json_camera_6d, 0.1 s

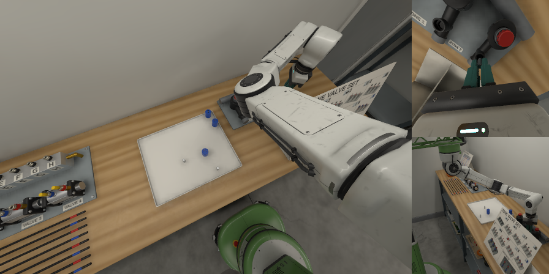R 382 -224 658, 0 37 93, 24 -90 36, 11. Base. Head -28 68. Camera 630, 0 -37 -93
{"arm": {"position": [0.382, -0.224, 0.658], "rotation": [-0.970, -0.228, 0.088, 0.244, -0.900, 0.362], "gripper": 0.011}, "base": [0.000, 0.000, 0.000], "head": [-0.490, 1.187]}

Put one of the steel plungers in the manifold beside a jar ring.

{"arm": {"position": [0.381, -0.219, 0.672], "rotation": [-0.969, -0.229, 0.088, 0.246, -0.899, 0.362], "gripper": 0.000}, "base": [0.000, 0.000, 0.000], "head": [-0.490, 1.185]}
